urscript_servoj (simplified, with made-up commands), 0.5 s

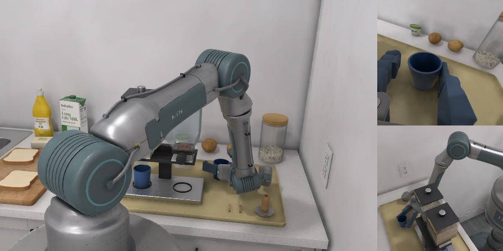R joints 59 68 94 128 60 18, 539 -524 42, 93 -22 -31, -25 -97 -5, 78. Torso joints 332. Camera -601 24 670, 89 -30 -35, -31 -95 3
servoj([1.0349, 1.1823, 1.6487, 2.2378, 1.0558, 0.3093])
rq_move(33)
set_torso([0.332])

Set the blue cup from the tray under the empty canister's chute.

servoj([1.0264, 1.1845, 1.6421, 2.2429, 1.0490, 0.3144])
rq_move(115)
